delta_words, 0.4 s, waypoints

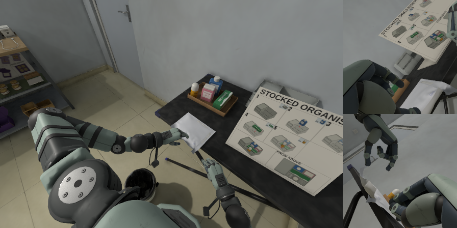R 145 564 215, -21 63 75, -18 -78 60, 0, tips 15 43 101, 18 52 108, 4 33 92, -8 34 52. L 52 523 305, 56 79 24, -73 61 -30, 24, tips 12 -14 104, 13 -65 105, 6 -37 62, -8 -34 56. Base. Head 35 48. Camera 1328, 0 75 67, 100 0 0

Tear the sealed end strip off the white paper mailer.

R right 0 tipaway 0t499503498i500502500m500500500r500500501 L right 0 tipaway 0 open 56t501524499i506478500m499451544r500499500 B500500500
